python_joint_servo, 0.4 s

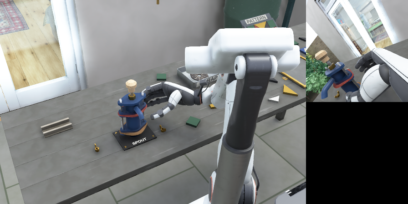R joints 34 24 120 57 95 -97, 566 5 122, -2 95 -31, 99 5 9, 86, tips 21 13 176, 30 120 178, 6 120 178, -18 121 172, -39 124 155. Torso joints 405. Base. Camera -330 465 944, 69 -37 -62, -48 -88 0
arm.servo_j([0.586, 0.418, 2.091, 1.002, 1.652, -1.692])
arm.gripper.move(0.086)
arm.move_thumb(0.021, 0.013, 0.176)
arm.move_index(0.030, 0.120, 0.178)
arm.move_middle(0.006, 0.120, 0.178)
arm.move_ring(-0.018, 0.121, 0.172)
arm.move_little(-0.039, 0.124, 0.155)
torso.move(0.405)
base.move(0.000, 0.000, 0.000)

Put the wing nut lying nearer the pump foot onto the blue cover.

arm.servo_j([0.627, 0.431, 2.042, 0.942, 1.691, -1.672])
arm.move_thumb(0.021, 0.012, 0.176)
arm.move_middle(0.006, 0.119, 0.178)
